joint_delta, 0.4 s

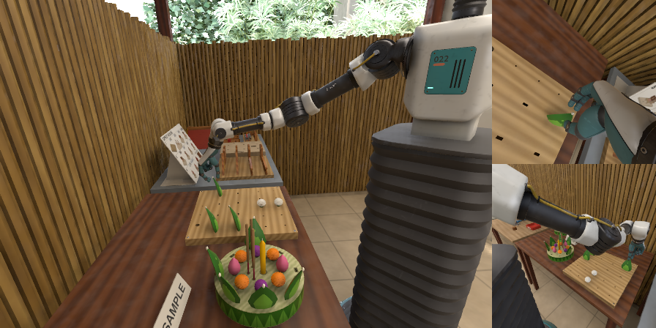R joints 19 55 47 49 -61 6, 343 -715 88, -21 18 -96, 74 -62 -28, 27, tips 15 26 125, 24 68 125, 6 68 125, -10 40 66, -21 39 59. Torso joints 448. Base. Camera 888 131 493, -62 -71 -33, -74 67 -4

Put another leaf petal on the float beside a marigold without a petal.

R492474467494542484494t500506500i500495500m500495500r500500500l501500499 B500500500
